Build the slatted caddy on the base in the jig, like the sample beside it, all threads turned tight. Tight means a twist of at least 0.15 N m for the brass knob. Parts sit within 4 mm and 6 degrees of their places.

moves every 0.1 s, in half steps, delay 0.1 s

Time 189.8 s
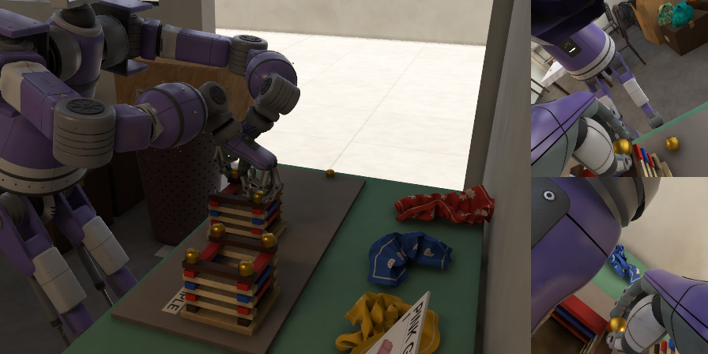C523 R496624516500600500596500473018t515530624i524562626m506563625r490543556e426572462 L482624548500600499596500473018t514469624i524436625m505436625r490458556e488569608

R499498497501436503500t500499500i499502500m500502500 L499498502500438500500t500501500i500498500m499499500
R499500497500408500500t500499500i499502500m500502500e459478464 L499500502500410500500t501501500i500498500m500498500e493504578
R498500499500404500500t500498500i500502500m500503500e469460470 L501500503500406500500t501501500i500497500m500497500
R497498501502410501500t500497500i500503500e489446484 L502498501499412502500t501502500m500497500
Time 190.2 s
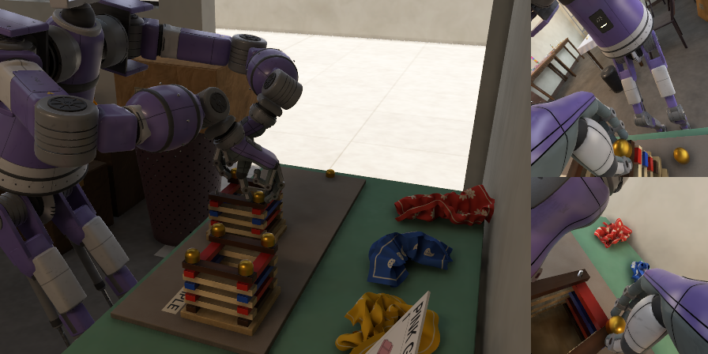C523 R496624516499600499596502527024t516527624i524566626m506566625r490542556e420567456 L482624549501600500596499527024t514472625i524433625m505434626r490458556e486569621

R500498500503418499500e502452497 L500500500499418502500i500500499
R504498498503422499500i500502499m500501500 L499500502500422500500t500503500i500501500m501500500r500501504
R504498498503422499500i500500499 L499500502498424499500m501500500r500502506
R503500499503418499500i500501500r500499505 L500500500498418499500t500501500i499499501r500502506
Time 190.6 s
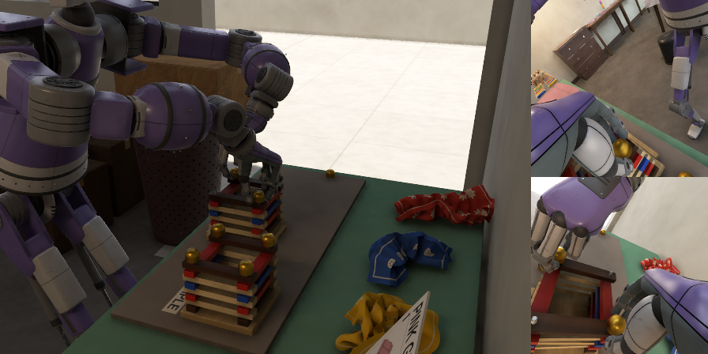C523 R496624516499600499565501576028t516525624i524569625m506568625r490542556e422562457 L482624549501600501564499576027t514474625i524433625m506432625r490459559e482568636

R502498501501412498500t499500500i499500500r500498507 L500500500500412500500r500501506
R502498501500408500500i500499500r500498507 L499500502499410502500t501500500
R502500501500412500500i500499500m501500500r500499505e556512554 L497500501499414502500r500500503
R502500501500412500500t500501500r500500503 L497500501500414500500e486518524
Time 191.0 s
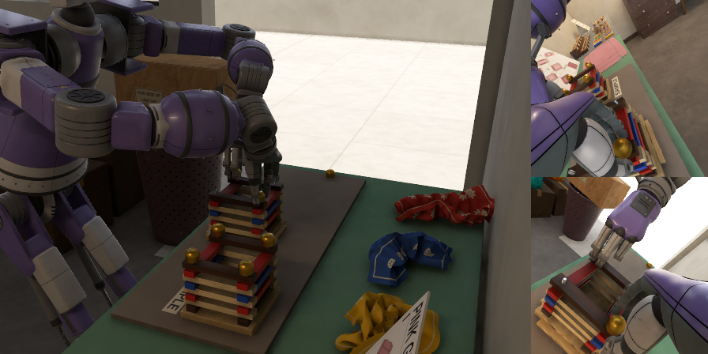C523 R496624516499600500505500600028t515525624i524568625m506568625r490540563e431568466 L482624549500600501505499600028t515475625i523432626m506432625r490460565e478567646

R500500500500408500500r500500502 L498500499500410500500r500500501e483556509
R502498501498400499500r500500502 L500500500498400499500
R502500501498394499500 L504500500498392499500
R503502499497394501500 L503500499498390499500
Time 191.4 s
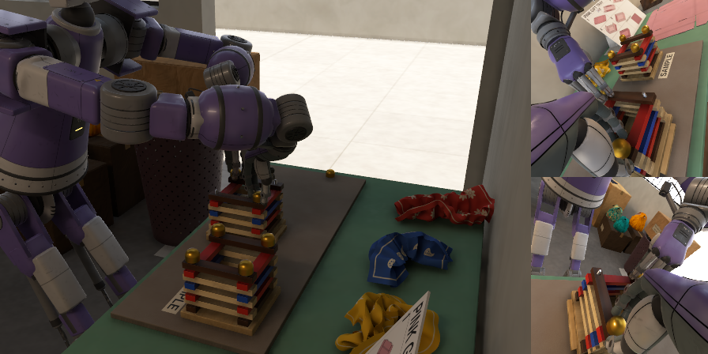C523 R496624516500600501446500584027t515526624i524568626m507568625r490540566e441567479 L481624549500600501447499585028t515475625i523432626m506431625r490460566e476575646

R501500498497424501500 L501498498499422497500
R500498500497464501500 L499498497501464498500
hold
hold
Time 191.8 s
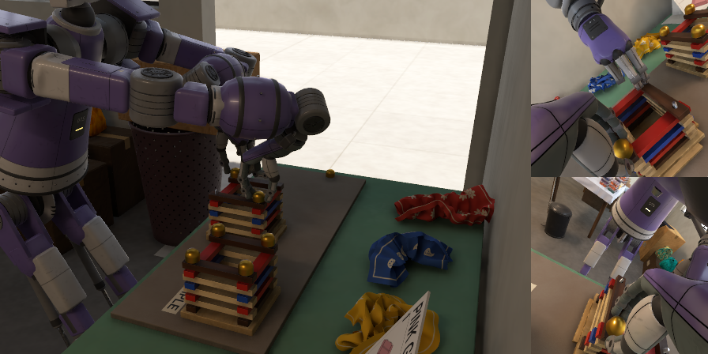C523 R496624516500600501415499552027t515526624i524568626m507568625r490540566e449566497 L482624549500600500415500552028t515475625i523432626m506432625r490460566e479582636

R501504498t500501500i500498500m500499500 L500504500t500498500i500502500m500501500
R503504499498500499500t500505500i500494500m500495500 Lt500494500i500506500m500505500
L500504500
Rt500505500i500499500m499500500 Lt500494500i500504500m500505500
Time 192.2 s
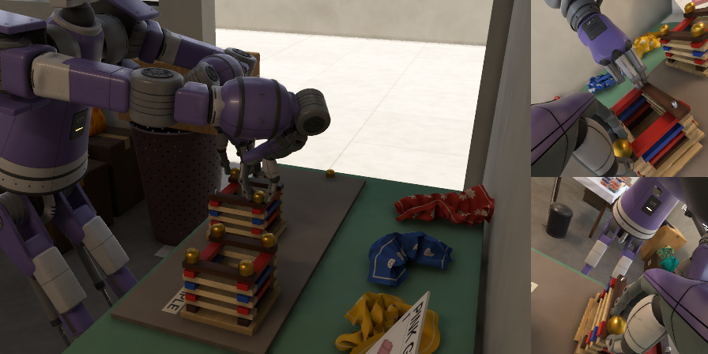C523 R496624516500600500415500552023t515528624i524566626m507566626r490540566e449566498 L482624549500600500415500552022t515472625i524434626m506434626r490460566e479582636

R501502498t500502500m500501499 Lt500495499i500504499m500502499
R501502498498508499500t501509498i499493498m500494498r500500499 L499502502502508501500t501485495i499509497m500507497r500499498
R501502498498546499500t502518494i498487496m500488496r500500497e479500441 L499502502502546501500t502475490i498514495m500511494r500500497
R499502497500586500500t503525490i497483494m499484494 L499502502500586500500t503473489i498515495m500513494
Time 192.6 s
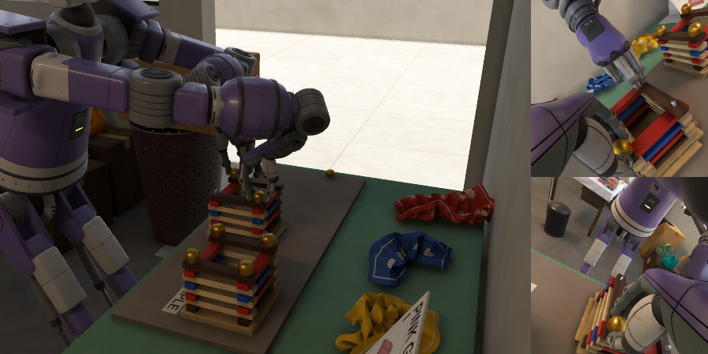C523 R497624516500600499418501557019t515531624i524565626m507566625r490540566e449566497 L482624549500600501419499558019t515469625i524436626m506436625r490459565e479582636

R499502497501604498500r500500497 L499502502500604500500i498516495r500500497
R499500497501606498500r500500497e430508386 L500502500501606503500t502475490r500500497e497442536
R499500497503598499500m500487495 L500502500499596502500e510432511
R501500498503592499500r500500497 L502500501499590502500r500500497
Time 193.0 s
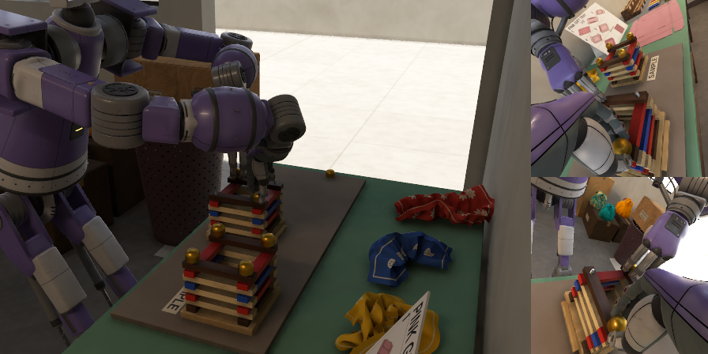C523 R496624516500600498477502597017t514532624i524564625m506564625r490540562e438568475 L482624549500600502479499598017t515468624i525436626m506436625r490460561e476573647

R501500498501590498500 L502500501499588502500
R501500498501590498500r500501497e443478443 L502500501499588502500
R501500498501594498500e453456453 L500500500500590500500r500499498
R499500497501588498500 L500500500500586500500
